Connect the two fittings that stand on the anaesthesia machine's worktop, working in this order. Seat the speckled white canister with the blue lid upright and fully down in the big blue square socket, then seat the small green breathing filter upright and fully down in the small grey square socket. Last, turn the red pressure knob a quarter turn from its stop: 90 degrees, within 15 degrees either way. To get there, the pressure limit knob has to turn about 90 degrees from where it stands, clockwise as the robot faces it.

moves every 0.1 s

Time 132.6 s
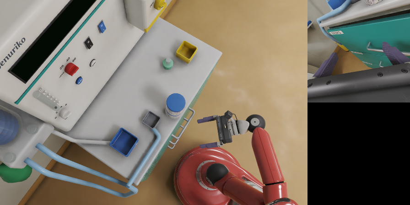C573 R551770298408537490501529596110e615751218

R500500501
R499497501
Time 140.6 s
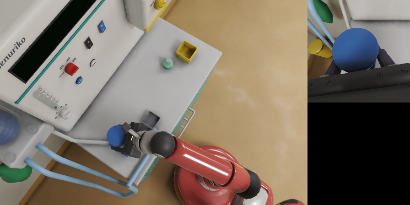C573 R467726288430568520527500596071e581725247

R503504501
R504509501
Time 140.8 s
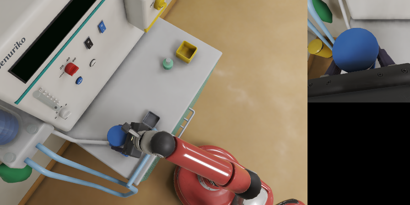C573 R467728289430568520527500596071e581725247

R503514500
R503518500
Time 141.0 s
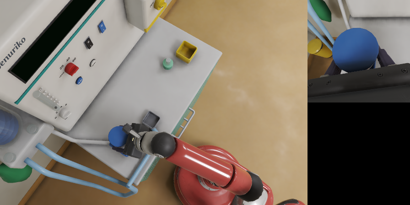C573 R467732288430568520527500596071e583725245

R502519500
R502517500
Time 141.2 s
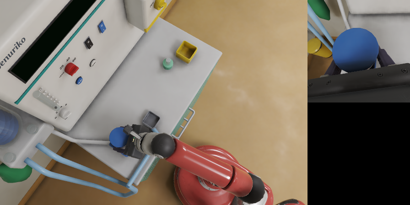C573 R467736288430568520528500596071e584725243

R502514500
R502510500
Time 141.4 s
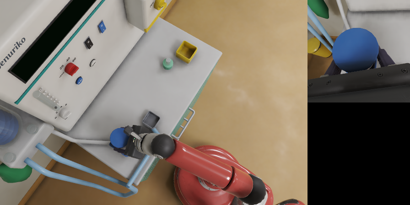C573 R468740288430568520527500596071e585725242

R502504500
hold
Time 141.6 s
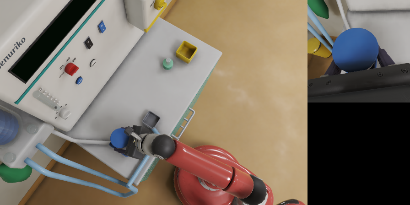C573 R468740288429568520528500596071e585725242

hold
R501503501500500499525
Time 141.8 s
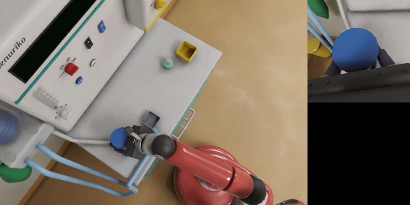C573 R468740288429568520528500596071e585725242

hold
hold
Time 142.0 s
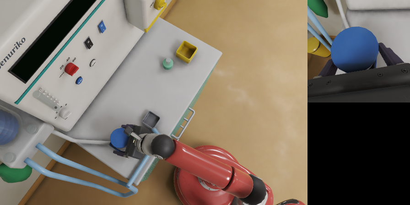C573 R468741288430568520528500596096e585725242

hold
hold
R501499500
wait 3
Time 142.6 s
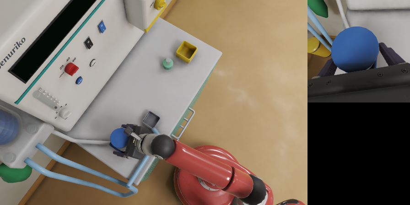C573 R468740288430568520528500596096e585725242

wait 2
R502499500
hold
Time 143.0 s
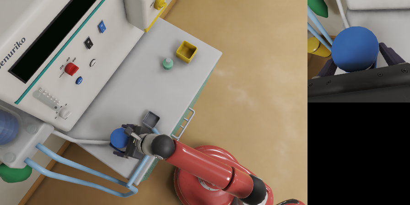C573 R468740288430568520528500596096e585725242

hold
R501499501
hold
R502496500
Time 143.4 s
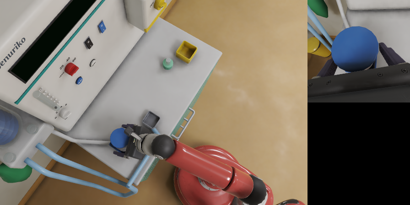C573 R468740288430568520528500596096e585725242

R509483498
R517469497
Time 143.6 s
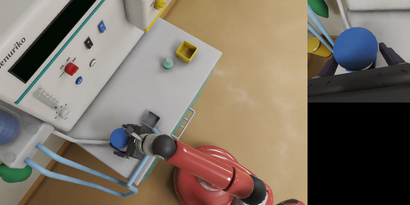C573 R469737288430569520528500596096e585725242

R524461500
R527462507500502501500
